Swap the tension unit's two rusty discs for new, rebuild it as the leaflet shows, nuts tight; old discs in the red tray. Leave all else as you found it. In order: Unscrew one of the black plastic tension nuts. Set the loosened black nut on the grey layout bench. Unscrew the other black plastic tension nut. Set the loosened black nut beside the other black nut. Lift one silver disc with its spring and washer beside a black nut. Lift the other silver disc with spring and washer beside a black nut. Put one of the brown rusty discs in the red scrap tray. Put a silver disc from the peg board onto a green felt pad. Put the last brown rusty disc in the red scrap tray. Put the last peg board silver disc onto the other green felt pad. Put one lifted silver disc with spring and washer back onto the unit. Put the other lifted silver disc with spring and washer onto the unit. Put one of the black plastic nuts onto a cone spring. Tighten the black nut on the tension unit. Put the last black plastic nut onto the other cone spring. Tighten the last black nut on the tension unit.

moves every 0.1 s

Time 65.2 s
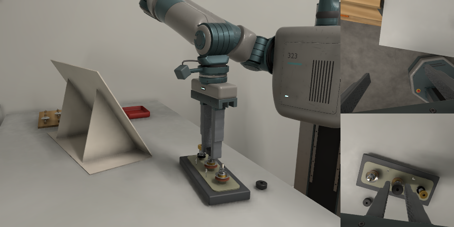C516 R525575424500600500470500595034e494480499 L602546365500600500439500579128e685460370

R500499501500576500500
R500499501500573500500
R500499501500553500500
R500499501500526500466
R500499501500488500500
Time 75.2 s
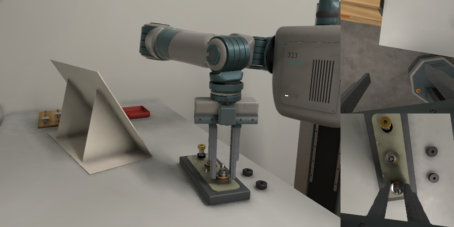C516 R529582408500600500600500495031e492511484 L602546365500600500439500579128e685459370

hold
hold
R500498502
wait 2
R500497501
R500496501
R500494501
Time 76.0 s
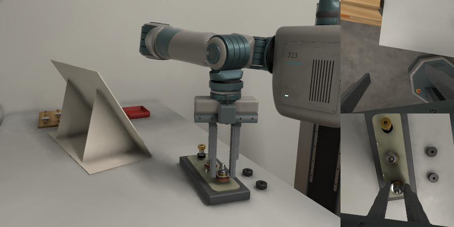C516 R529581408500600500600500495031e492510485 L602546365500600500439500579128e685459370

R500492501
R500491501
R500492501
hold
hold
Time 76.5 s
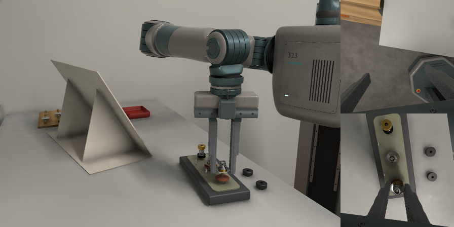C516 R529579408500600500600500495031e493509485 L602546365500600500439500579128e685459370

hold
hold
R500494502
R500489502
R500482502
R502480502
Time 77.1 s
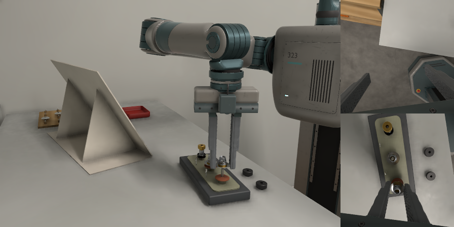C516 R529575408500600500600500495031e493507485 L602546365500600500439500579128e685459370

R508480503
R516483505
R526488507
R534495509
R541502511e508497490
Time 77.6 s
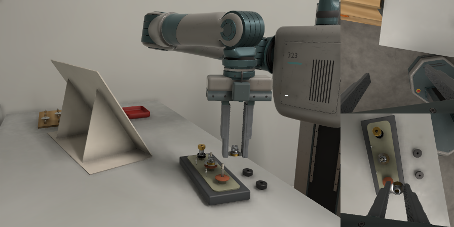C516 R537571410499600500600501495031e494503484 L602546365500600500439500579128e685459370

R544509511e509500488
R541516511500500499500e509503487
R535521509e507510487
R525524507
R517524505
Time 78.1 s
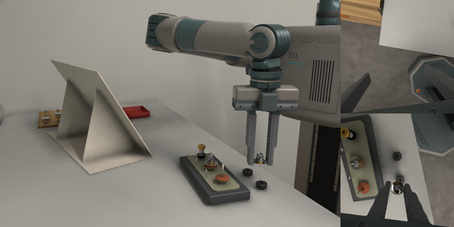C516 R551578413500600500600500495031e497505479 L602546365500600500439500579128e684459370

R509521503
R505516503
R502510502
hold
hold
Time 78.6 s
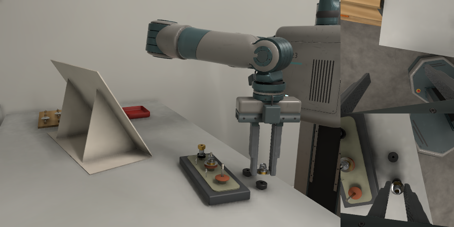C516 R553583414500600500600500495031e498509478 L602546365500600500439500579128e684459370

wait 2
R500497496
R500496490
R500497487
R500500488
hold
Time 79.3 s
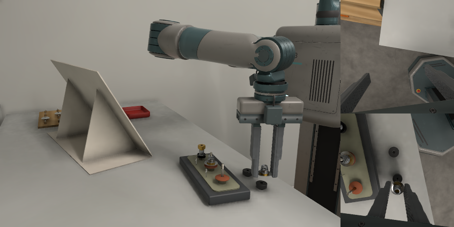C516 R553583410500600500600500495031e499509475 L602546365500600500439500579128e684459370

R499501497
hold
hold
hold
R501497507
R501496513
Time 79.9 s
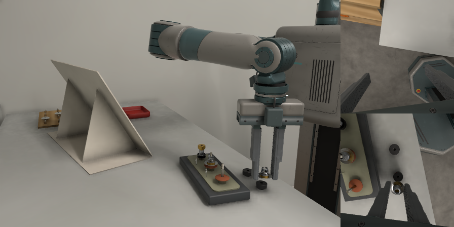C516 R553584409500600500600500495031e500509475 L602546365500600500439500579128e684459370

R500497516
R500500514
R500502509
hold
R500500503
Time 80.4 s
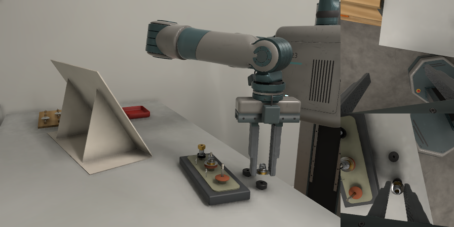C516 R553584413500600500600500495031e497509478 L602546365500600500439500579128e684459370

hold
hold
hold
R501504501
R501510501
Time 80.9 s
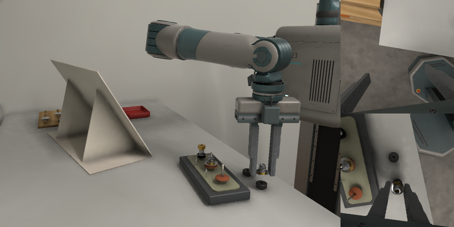C516 R553584414500600500600500495031e497509478 L602546365500600500439500579128e684459370

R501514502
R500514502
R500510502
R500507501
hold
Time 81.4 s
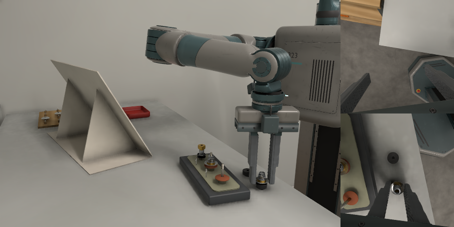C516 R553589414500600500600500495031e497513477 L602546365500600500439500579128e684459370

hold
R500500501
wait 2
R500499501500500500515
R500499501500500500510
hold
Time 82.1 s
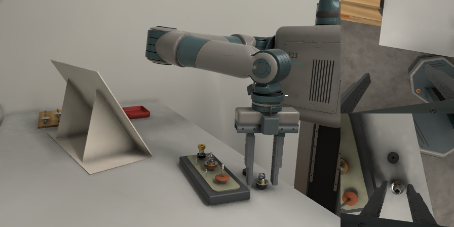C516 R553589414500600500600500495042e497513477 L602546365500600500439500579128e684459370

hold
R500496501
R501491502
R501483502
R501477502
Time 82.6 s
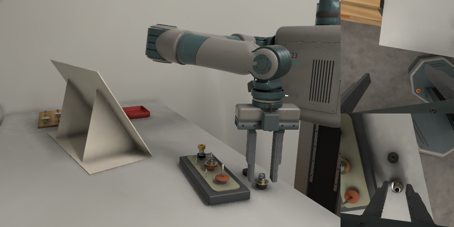C516 R553587414500600500600500495041e497512477 L602546365500600500439500579128e684459370

R496473503
R489472505
R479471509
R468471513e486483525
R459473517
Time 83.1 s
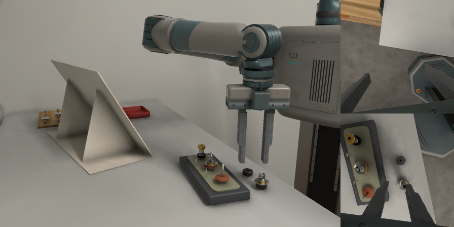C516 R546576416500600500600500495041e495506482 L602546365500600500439500579128e684459370

R453475519
R453479520
R454484519
R461492516
R471501513
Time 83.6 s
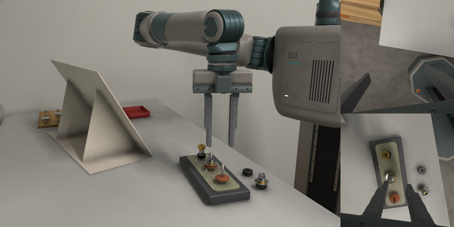C516 R528569423501600500600499495041e487502497 L602546365500600500439500579128e685459369

R482505509500500501500
R491505505
hold
hold
hold
R500507501
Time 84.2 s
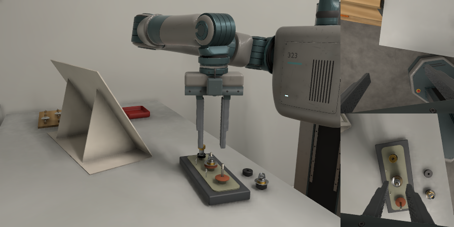C516 R525571424500600500600500495041e485504500 L602546365500600500439500579128e685459369

R500516501
R500526501
R500530501
R500526501e498514499
R500518502
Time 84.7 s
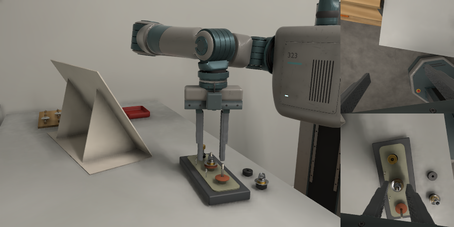C516 R524580424500600500600500495041e484509499 L602546365500600500439500579128e685459369

R500509502
hold
R501500501
hold
R500498501500500500460
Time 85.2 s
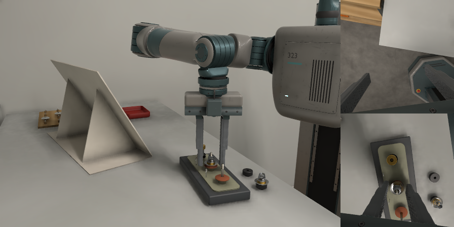C516 R525582424500600500600500495041e484510499 L602546365500600500439500579128e685459370

R500498501
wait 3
R500498501
hold
R500497501
R500496502
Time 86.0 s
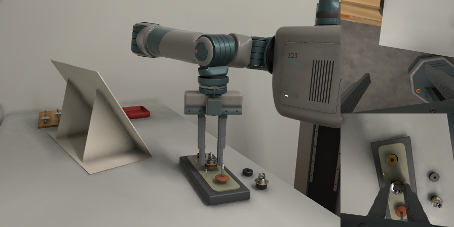C516 R524582424500600500600500495031e484510499 L602546365500600500439500579128e685459370

R501495502
R501494502
R501492501
R500492501
hold
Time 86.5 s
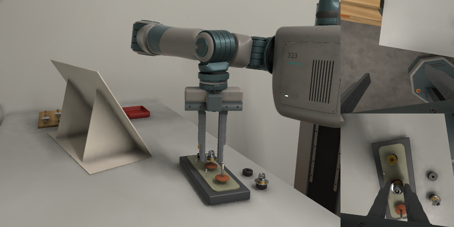C516 R525579424500600500600500495031e485508499 L602546365500600500439500579128e685459370

hold
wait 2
R500494501
R500488501
R500482501
R502479502
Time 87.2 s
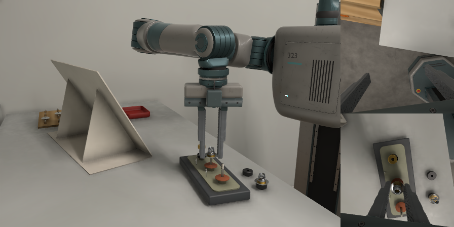C516 R524576424500600500600500495031e485507499 L602546365500600500439500579128e685459370

R508480503
R516483505
R526489507
R534494510
R541502511e507497487
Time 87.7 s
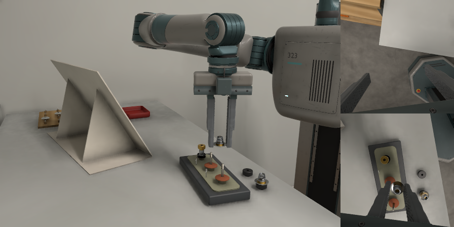C516 R531570426499600500600501495031e486503498 L602546365500600500439500579128e685459370

R544509512e508498485
R541516511
R535521510
R526524508
R517524506
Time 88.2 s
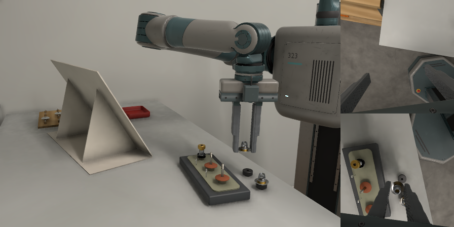C516 R546577430499600500600501495031e489504492 L602546365500600500439500579128e685459370

R509521504
R505517503
R503511502
hold
hold
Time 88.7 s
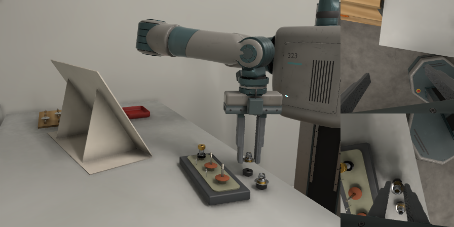C516 R549583430500600500600500495031e489508490 L602546365500600500439500579128e685459370

hold
R500499501
hold
R500502501
R500507502
R500512502
R500514502
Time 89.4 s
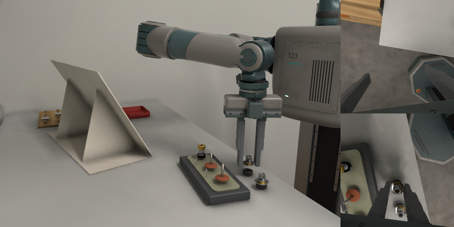C516 R549586431500600500600500495031e489509490 L602546365500600500439500579128e685459370

R499512501
R500509501
R500505501
hold
hold
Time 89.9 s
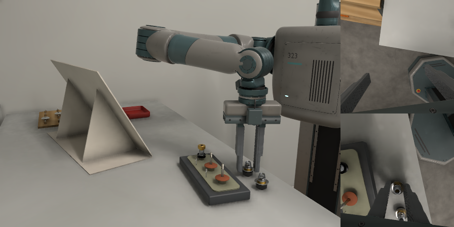C516 R549589431500600500600500495031e489512490 L602546365500600500439500579128e685459370

hold
R500500501500500500515
R500499501500500500510
hold
hold
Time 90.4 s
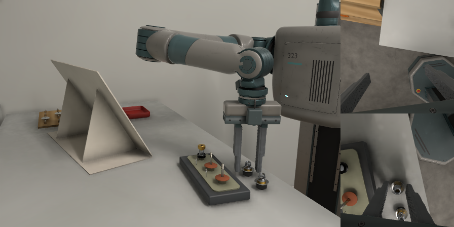C516 R549589430500600500600500495041e489512489 L602546365500600500439500579128e685459370

hold
R500494502
R500488502
R500480501
R500475500
R496472495
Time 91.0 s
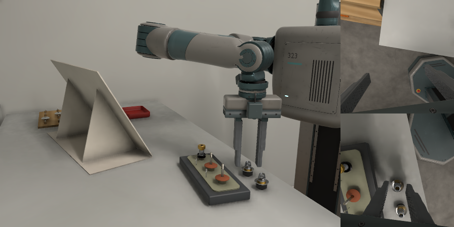C516 R549585430500600500600500495041e489509490 L602546365500600500439500579128e685459370

R490471489
R481471480e503485500
R473471472e504486498
R468474466e506489494
R466477463e507493491
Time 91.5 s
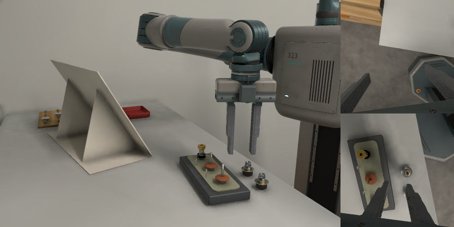C516 R541573422500600500600500495041e490503490 L602546365500600500439500579128e684459370

R467482464e507497490
R469488466e507498490
R476497474e506503490
R483503482
R490505491
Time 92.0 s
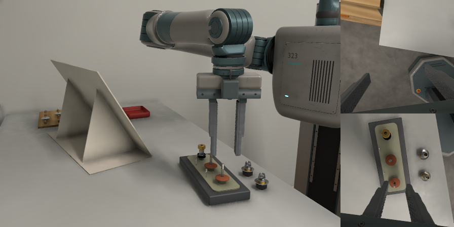C516 R530570409500600501600500495041e493503486 L602546365500600500439500579128e685459370

hold
hold
hold
hold
R501509501
R501519501
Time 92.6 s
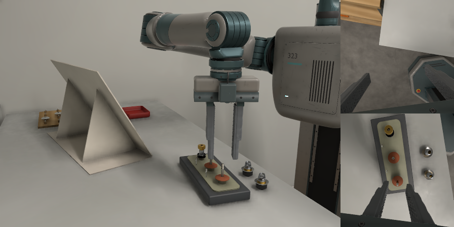C516 R529571408500600500600500495041e493504485 L602546365500600500439500579128e685460370

R501530501
R500534501
R500530501499500500500
R500521501
R500511501
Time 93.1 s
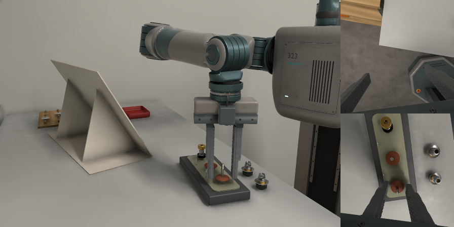C516 R529583408500600500600500495041e492511485 L602546365500600500439500579128e685460370

hold
hold
R501500501500500500460
hold
hold
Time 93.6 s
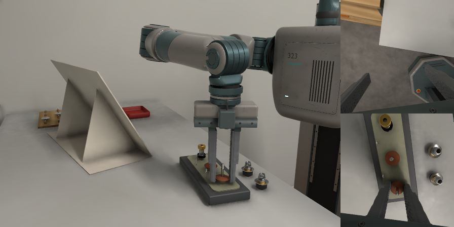C516 R529584408500600500600500495031e492512485 L602546365500600500439500579128e685460370

R500499502
R500498502
R500494502
R500489501
R500481501
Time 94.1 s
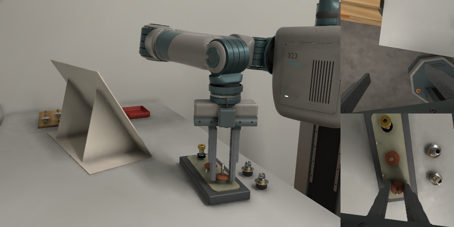C516 R529583408500600500600500495031e492511485 L602546365500600500439500579128e685460370

R500477501
R500480501
hold
hold
hold
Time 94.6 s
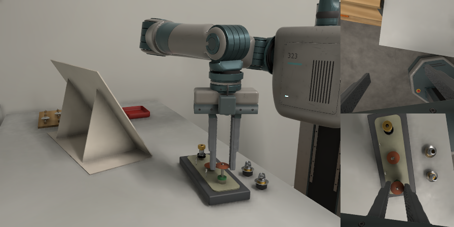C516 R529577408500600500600500495031e493508485 L602546365500600500439500579128e685460370

hold
R501491502
R500484503
R497480510500503500500
R493482518500505500500
R489486529500507500500
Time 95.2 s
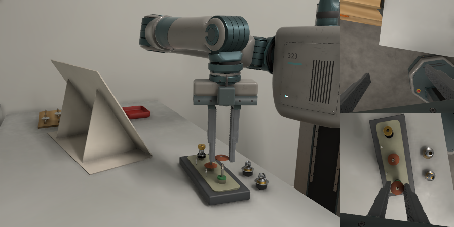C516 R528572410499600500600501493031e492505487 L602546365500600500439500579128e685460370

R485490538500508499500e482493534
R482493547500508499500e479494542
R480495552500508499500e478495548
R479496556500508500500
R478497557501508500500
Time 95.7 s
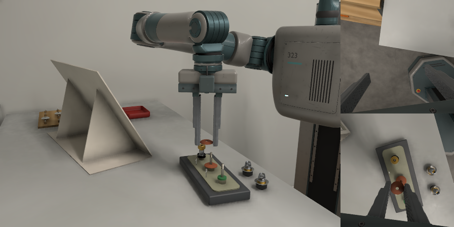C516 R521569427500600499598500482031e484502504 L602546365500600500439500579128e685459369

R478498557501508500500
R478499557501508500500
R478500558501508500500
R478500558501508500500e489502560
R478500558501508500500e492503560
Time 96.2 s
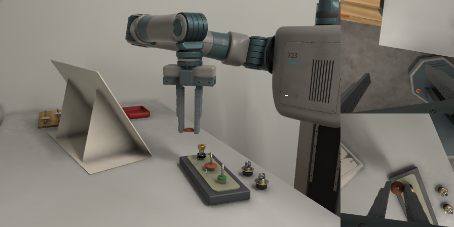C516 R512569450500600499596500471031e477503528 L602546365500600500439500579128e685459369

R478500557500508500500e495503562
R478501557501508500500e497506561
R478501557501508499500e500506562
R478502557501508499500
R478502557500508500500
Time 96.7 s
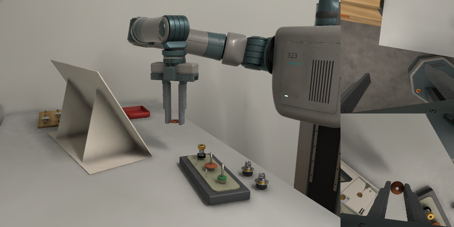C516 R503570472500600500592500460031e476505553 L602546365500600500439500579128e685460369

R479502557500508500500
R479502557500508500500
R478502557501508500500
R478503557501508500500e518511559
R478503557501508500500e521510559
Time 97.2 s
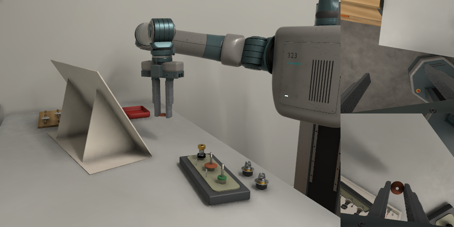C516 R494571495500600499587499451031e481510579 L602546365500600500439500579128e685460369

R478503557501508500500
R479503556500508501500
R479503556501508501500
R479504556501508501500
R479504557501508500500
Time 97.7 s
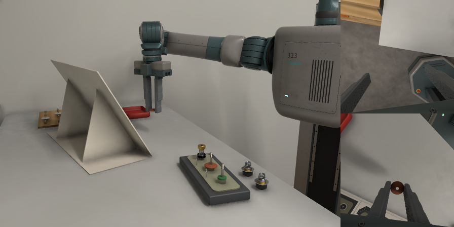C516 R485572517500600499581500441031e491516602 L602546366500600500439500579128e684460369

R478504556500508500500
R478504557500508500500
R478504556500508500500
R479505556501508500500
R479506556501508501500
